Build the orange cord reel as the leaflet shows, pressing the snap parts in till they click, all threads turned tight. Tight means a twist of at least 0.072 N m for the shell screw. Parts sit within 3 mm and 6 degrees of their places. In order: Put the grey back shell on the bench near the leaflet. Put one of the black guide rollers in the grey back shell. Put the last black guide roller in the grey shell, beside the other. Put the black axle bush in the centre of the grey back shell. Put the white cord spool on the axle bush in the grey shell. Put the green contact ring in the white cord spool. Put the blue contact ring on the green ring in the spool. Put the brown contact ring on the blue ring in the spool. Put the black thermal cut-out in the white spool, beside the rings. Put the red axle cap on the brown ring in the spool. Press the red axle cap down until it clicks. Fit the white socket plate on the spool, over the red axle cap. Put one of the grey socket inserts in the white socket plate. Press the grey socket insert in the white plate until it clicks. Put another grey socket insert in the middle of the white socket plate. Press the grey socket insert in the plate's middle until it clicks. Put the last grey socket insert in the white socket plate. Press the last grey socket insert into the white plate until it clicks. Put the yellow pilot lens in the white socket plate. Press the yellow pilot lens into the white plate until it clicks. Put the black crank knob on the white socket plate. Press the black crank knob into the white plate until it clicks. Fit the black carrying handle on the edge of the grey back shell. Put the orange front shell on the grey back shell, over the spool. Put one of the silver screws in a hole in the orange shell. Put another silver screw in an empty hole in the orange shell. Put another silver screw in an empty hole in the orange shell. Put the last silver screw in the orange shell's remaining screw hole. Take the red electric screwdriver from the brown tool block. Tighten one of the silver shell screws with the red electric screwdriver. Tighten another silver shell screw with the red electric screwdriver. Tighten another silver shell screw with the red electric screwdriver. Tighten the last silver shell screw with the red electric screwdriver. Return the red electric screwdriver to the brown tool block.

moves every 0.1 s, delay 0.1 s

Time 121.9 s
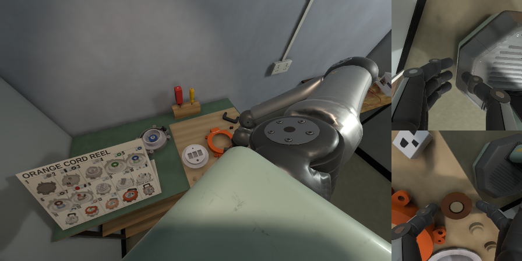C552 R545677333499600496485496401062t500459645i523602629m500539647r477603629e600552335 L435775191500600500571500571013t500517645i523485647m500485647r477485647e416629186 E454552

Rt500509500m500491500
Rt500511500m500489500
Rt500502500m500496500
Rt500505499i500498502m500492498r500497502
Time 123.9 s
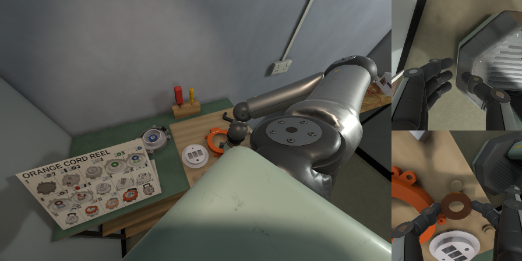C552 R538668336500600496486496401046t500467645i523584643m500531646r477588641e598552337 L435775192500600500571500571013t500517645i523485647m500485647r477485647e416629186 E454552

R452497517
R451496517e458511529
R451496517
R452497517
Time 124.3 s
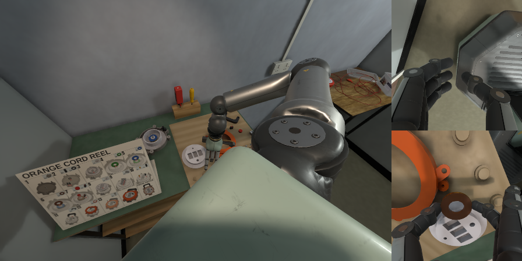C552 R517667343500600496485496401046t500467645i523584643m500531646r477588641e581559350 L435775191500600500571500571013t500517645i523485647m500485647r477485647e416629186 E454552

R451498516500501500500
R450497517
R452497517
R451497517
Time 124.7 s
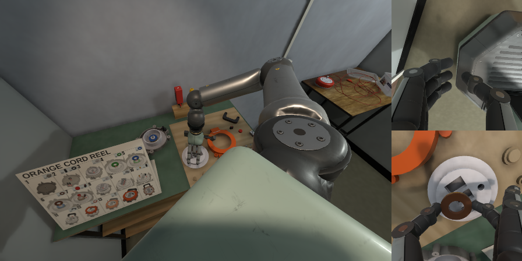C552 R496667351501600496485496401046t500467645i523584643m500531646r477588641e562563358 L436775191500600500571500571013t500517645i523485647m500485647r477485647e416629186 E454552

R452497516e453501508
R452496516
R451496517
R452497517
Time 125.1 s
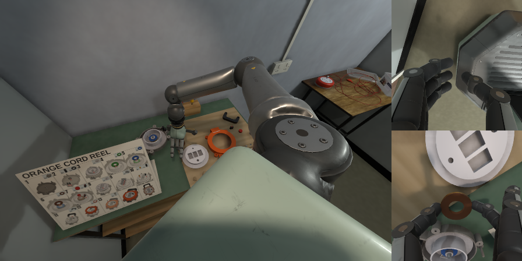C552 R475665359501600496485496401046t500467645i523584643m500531646r477588641e541564362 L436775191500600500571500571013t500517645i523485647m500485647r477485647e416629186 E454552

R452497517
R453497517
R454498517
R457501516
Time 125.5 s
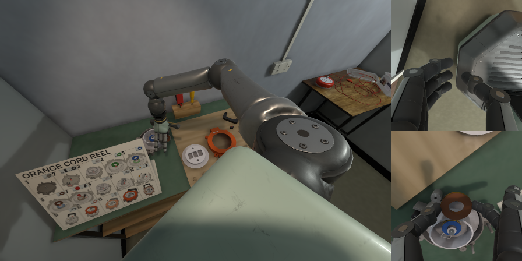C552 R453665367501600496485496401046t500467645i523584643m500531646r477588641e520565360 L436775191500600500571500571013t500517645i523485647m500485647r477485647e416629185 E454552

R463506513
R470510510
R482513506
R492513503
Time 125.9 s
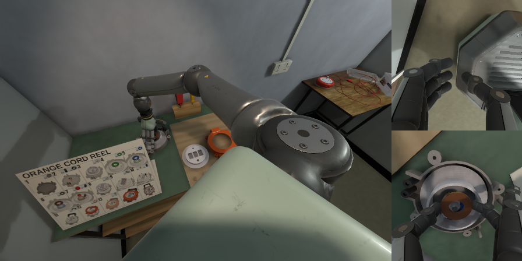C552 R436667373501600495485496401046t500467645i523584643m500531646r477588641e500567353 L436775191500600500571500571013t500517645i523485647m500485647r477485647e417629186 E454552

R498508501
hold
R502499500501500501500
hold
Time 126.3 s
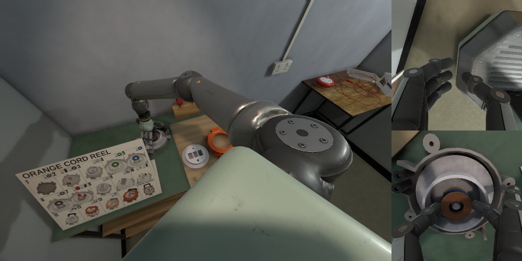C552 R434671374501600496485496401046t500467645i523584643m500531646r477588641e496569350 L436775191500600500571500571013t500517645i523485647m500485647r477485647e417629185 E454552

hold
hold
R501500499500501500500
R501501499
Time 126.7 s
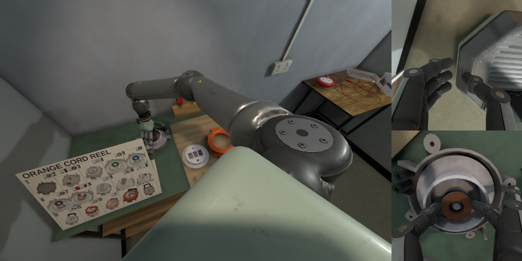C552 R434671374500600497484497401046t500467645i523584643m500531646r477588641e497569351 L436775191500600500571500571013t500517645i523485647m500485647r477485647e417629185 E454552

R501502499
R501502499
hold
hold
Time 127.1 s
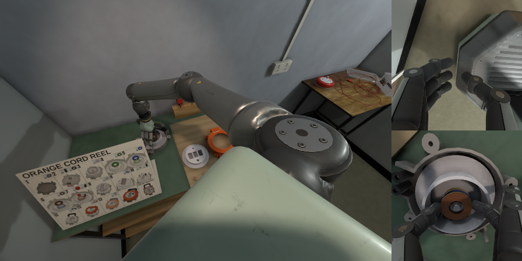C552 R434673374500600496484496401046t500467645i523584643m500531646r477588641e496570351 L436775191500600500571500571013t500517645i523485647m500485647r477485647e417629185 E454552

Rt500506499i500504497m500491498
Rt500502500i500502499m500497500
Rt500499500i500501500m500501500
hold
Rt500499500m500501500
Rt500498500m500502500
Ri500503498m500503500r500503498
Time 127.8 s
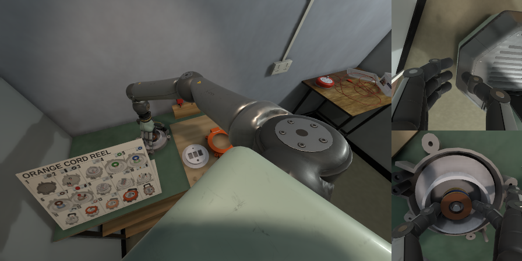C552 R434672374500600496484496401048t500465645i523584643m500531647r477588641e496570351 L436775191500600500571500571013t500517645i523485647m500485647r477485647e417629186 E454552

Rt500498500
Rt500498500m500504500
Rt500497500i500501500
R501499499i500499501m500504500
R501496499i500500501m500504500
R501492499t500497500m500505500
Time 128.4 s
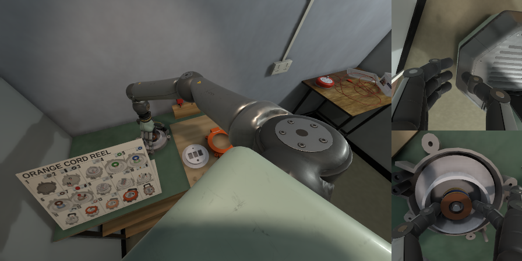C552 R434672374500600496484496401049t500465645i523587641m500532646r477590639e496570351 L436775191500600500571500571013t500517645i523485647m500485647r477485647e417629186 E454552

R501488499t500497500i500501499
R501487499t500500499i500504497m500501500r500502498
R501491500t500501500i500510493m500499500r500507495
Ri500510493m500498500r500507494
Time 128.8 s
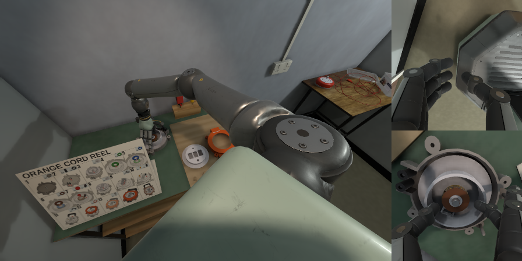C552 R434668374500600497484497401056t500463645i523584643m500536646r477591639e498568352 L436775191500600500571500571013t500517645i523485647m500485647r477485647e417629185 E454552

R501499499i500515489r500509493
Rt500501500i500510492r500507494
R502498499t500501500i500511491m500499500
R508492500500498500500t500505500m500495500r500502498
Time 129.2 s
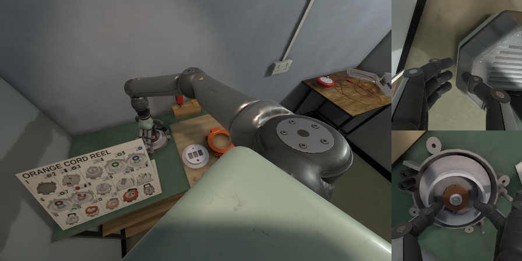C552 R434668374500600497484497401053t500464645i523596635m500535646r477600631e498567352 L436775191500600500571500571013t500517645i523485647m500485647r477485647e417629185 E454552

R515487502500495501500t500508500m500492500e516489510
R526488504500490501500m500493500
R534493506499485501500t500504499i500499500m500495499r500502498
R539498507498483501500t500501500i500500499m500499500r500503497
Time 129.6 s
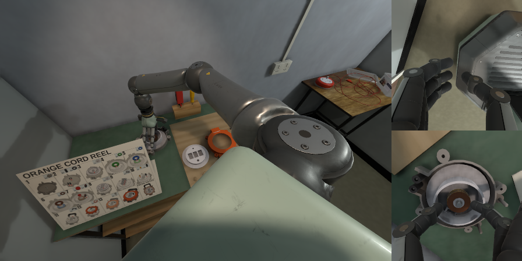C552 R440664375500600497492497400042t500469645i523602629m500529647r477600632e505564356 L436775191500600500571500571013t500517645i523485647m500485647r477485647e417629186 E454552

R539499507498483501500t500503500i500501499m500497500
R540500507499483501500t500501500i500501499m500499500r500503497
R539500506499483501500t500505499i500499502m500493498r500501499
R539501506499483501500t500502500i500500501m500498500r500503497
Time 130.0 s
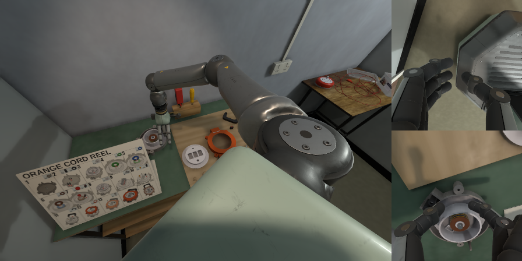C552 R457664378499600494518495402036t500472645i523603629m500526646r477599632e522561361 L436775191500600500571500571013t500517645i523485647m500485647r477485647e417629185 E454552

R539501507499483501500t500501500
R538501507498483500500t500504500i500498502m500495500r500502498
R538500506498483500500t500499501i500500499m500501501r500504496
R539500507499483501500t500503500i500500499m500496499r500503497
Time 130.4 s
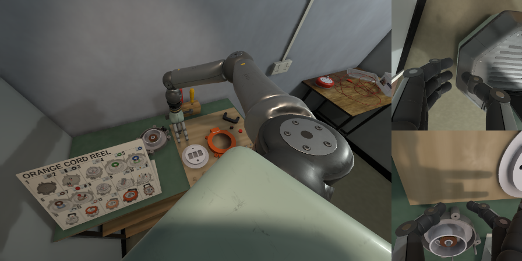C552 R474664382500600492543493410031t500474644i523602630m500523646r477598633e535559363 L436775191500600500571500571013t500517645i523485647m500485647r477485647e417629186 E454552

R538500506499483501500t500500501i500502498m500502501r500503498
R539501506498483500500i500504496
R539501506498483500500i500504496r500504496e520494498
R539501507499483500500r500503497e519493498
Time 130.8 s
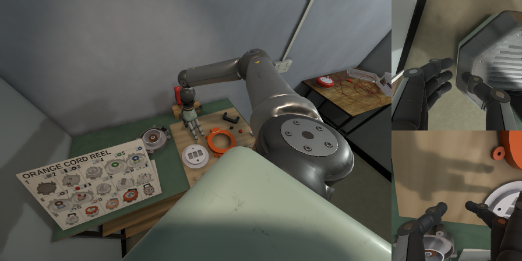C552 R491665385501599489566491425029t500475645i523599632m500522646r477599632e548558362 L436775191500600500571500571013t500517645i523485647m500485647r477485647e416629186 E454552

R538500507499483500500i500504496m500501500
R539500506499482499500i500504496
R538500506499483499500i500504496r500501499
R538501506499483500500
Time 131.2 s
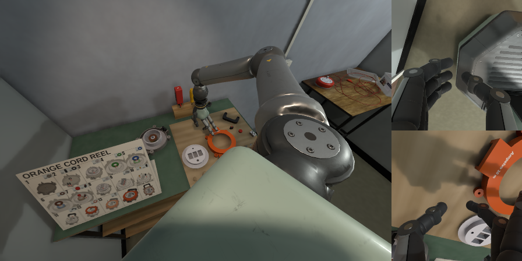C552 R508666388504599488583490445031t500475645i523599633m500523647r477602630e557555360 L436775191500600500571500571013t500517645i523485647m500485647r477485647e417629186 E454552

R539501506499483500500
R538500506499483499500
R538500506499483499500i500504496
R538500506499483499500
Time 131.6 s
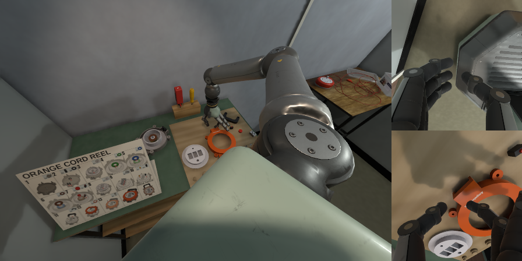C552 R525666391508599487594489469031t500475645i523598633m500524647r477602629e565554358 L436775191500600500571500571013t500517645i523485647m500485647r477485647e416629186 E454552

R538500506499483499500
R538501506499483499500
R538501506499482499500i500504496
R535502505499484499500
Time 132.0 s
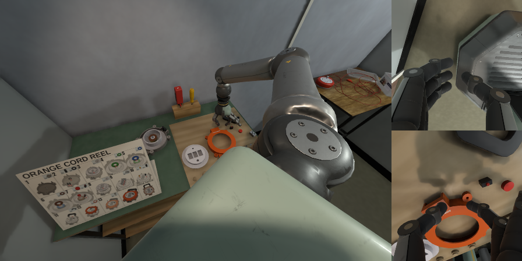C552 R542667395512599488599488495031t500475645i523598633m500524647r477602629e571554355 L436775191500600500571500571013t500517645i523485647m500485647r477485647e416629186 E454552

R532504504500486499500
R522507503500489499500
R514508501500492499500i500504496
R506505500500495499500
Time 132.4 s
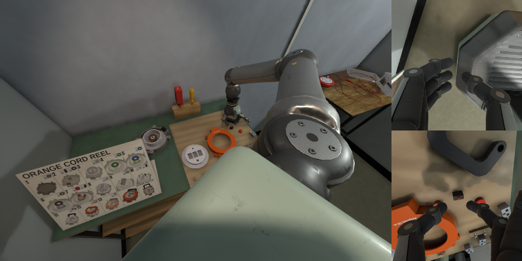C552 R555670397515598489598487517031t500475645i523598633m500524647r477602629e575555354 L435775191500600500571500571013t500517645i523485647m500485647r477485647e416629186 E454552

hold
hold
Ri500504496
hold
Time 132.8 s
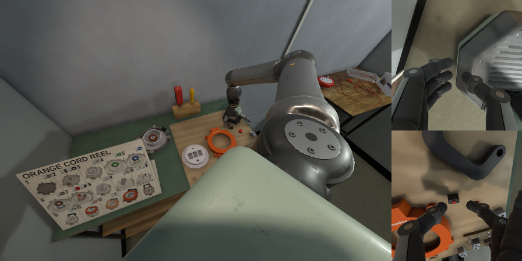C552 R557671397517598490597486521031t500475645i523598633m500524647r477602629e575555354 L435775191500600500571500571013t500517645i523485647m500485647r477485647e416629186 E454552

hold
R499498499
Ri500504496
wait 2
R499505499
R498510499i500504497
R499511499
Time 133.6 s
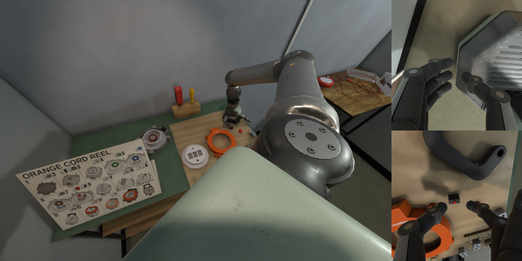C552 R556672398517598490597486521031t500475645i523597634m500524647r477602629e574556354 L435775191500600500571500571013t500517645i523485647m500485647r477485647e416629186 E454552

R500508499
R501504498i500504496
R500500498501500501500
Ri500504497
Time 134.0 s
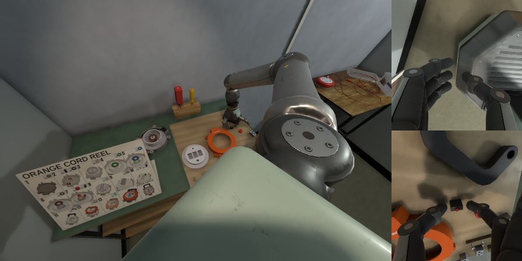C552 R556676397517598490597486521031t500475645i523600632m500524647r477602629e572557355 L436775191500600500571500571013t500517645i523485647m500485647r477485647e416629185 E454552

hold
Rt500503500i500503497m500498500
R500499500t500506500m500495500
R501499500
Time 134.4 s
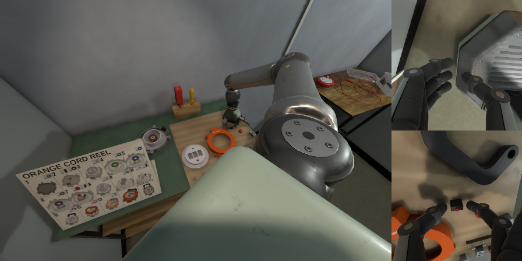C552 R556676397516598490597487521030t500475645i523602630m500523647r477602629e573557355 L435775191500600500571500571013t500517645i523485647m500485647r477485647e416629186 E454552

Rt500506500m500495500
Rt500506500m500494500
Rt500506500
Rt500502499m500497499
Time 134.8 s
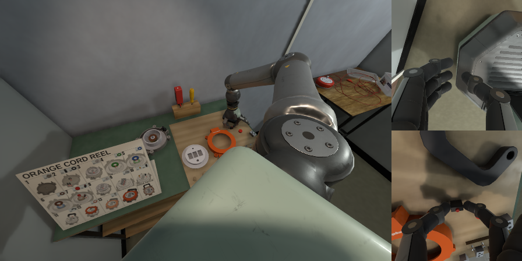C552 R556676398516598490597487521019t500481645i523602629m500518647r477602629e573557355 L435775191500600500571500571013t500517645i523485647m500485647r477485647e416629186 E454552

Rt500505498i500497502m500492497r500497503
Rt500505497i500494505m500490496r500494505
Rt500507497i500494505m500490496r500494505
Ri500494505m500490497r500494505
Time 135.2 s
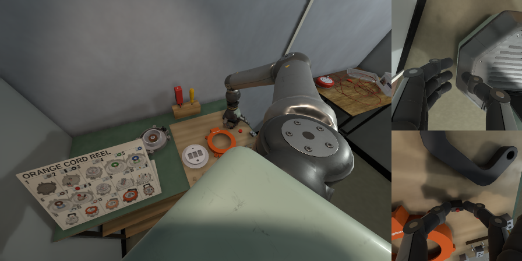C552 R556676398516598490597487521017t500482645i523600631m500517647r477600631e573557355 L435775191500600500571500571013t500517645i523485647m500485647r477485647e416629186 E454552

Ri500494505r500494505
Ri500493505r500493505
R500497498i500493504r500493505
R499490498i500494504
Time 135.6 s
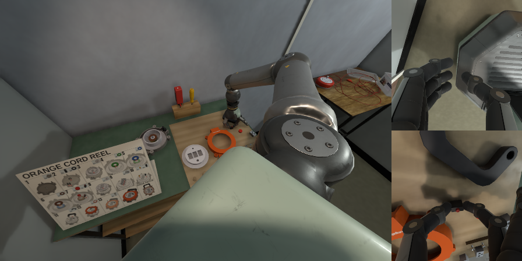C552 R556676398516598490597487521016t500483645i523593637m500517647r477593637e573557355 L435775191500600500571500571013t500517645i523485647m500485647r477485647e416629186 E454552

R496482498500501500500i500494504r500495503
R488480497499507500500i500494503r500497502
R478481496499512500500i500496502
R471486495499515499500t500506498r500498501
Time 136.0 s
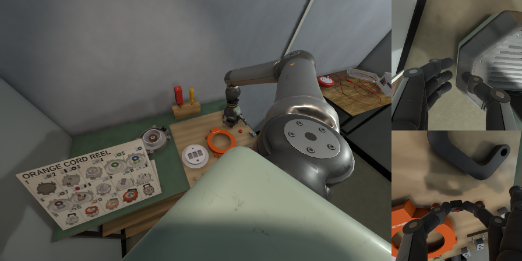C552 R554670397515598490598487517016t500483645i523585642m500517647r477587641e574555354 L435775191500600500571500571013t500517645i523485647m500485647r477485647e416629186 E454552

R468491495499517499500i500499500r500499500
R469495495498518500500
R468496494498518501500r500498501
R468497494499518500500r500497502
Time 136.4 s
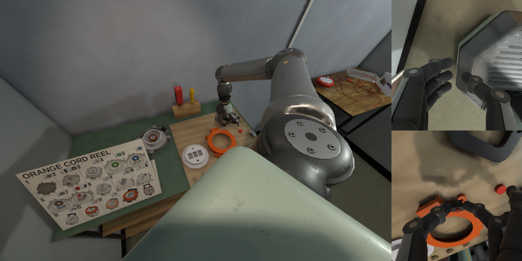C552 R541666396513598484599486492016t500483645i523582643m500517647r477585641e568555357 L436775191500600500571500571013t500517645i523485647m500485647r477485647e417629186 E454552

R468497494499518500500
R468497495499517501500
R468498494498517501500
R468498494498517501500
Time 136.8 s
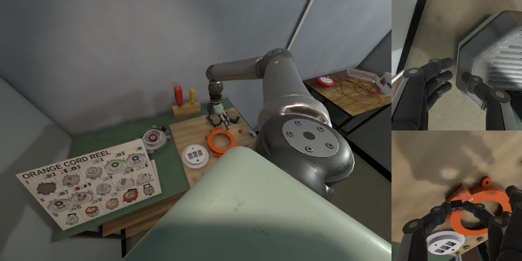C552 R526666393507598480593486466016t500483645i523582643m500517647r477583643e561556359 L436775191500600500571500571013t500517645i523485647m500485647r477485647e416629186 E454552

R467497495499517501500r500501499
R468497495499518501500
R469497494499518501500
R468498494500517501500r500499500
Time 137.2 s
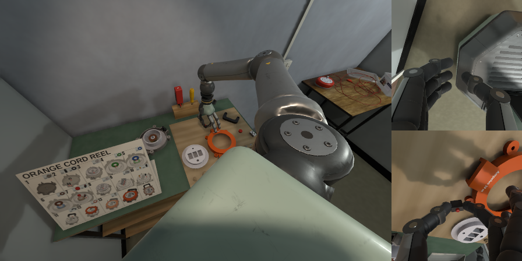C552 R512665391501597476581486443016t500483645i523582643m500517647r477583643e555558360 L436775191500600500571500571013t500517645i523485647m500485647r477485647e417629186 E454552

R469498494500517501500
R468497494499518501500
R467497494499518501500
R468498494500517502500
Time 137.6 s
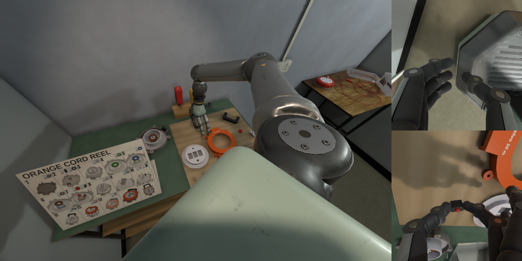C552 R497664389493597476562486423016t500483645i523582643m500517647r477582643e551560361 L436775191500600500571500571013t500517645i523485647m500485647r477485647e417629186 E454552

R468497494500517502500
R469497494499517501500
R469498494500517501500e489502501
R468498494500518502500
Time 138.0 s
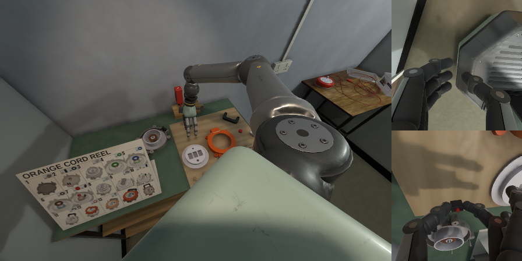C552 R483664387486597479540486409016t500483645i523582643m500517647r477582643e547562361 L436775191500600500571500571013t500517645i523485647m500485647r477485647e417629186 E454552

R468497494500518502500
R468497494500517502500
R468497493500517502500
R469498494500518501500
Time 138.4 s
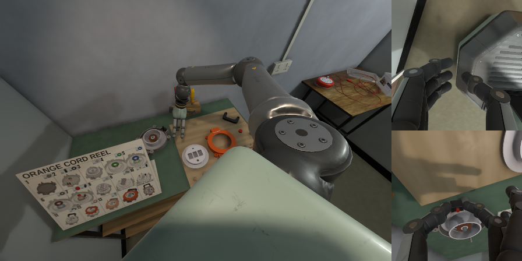C552 R468663385478596483514486402016t500483645i523582643m500517647r477582643e543564362 L436775191500600500571500571013t500517645i523485647m500485647r477485647e416629186 E454552

R469498494500518501500
R468498494501518502500
R468497494501517502500
R468498493501517501500
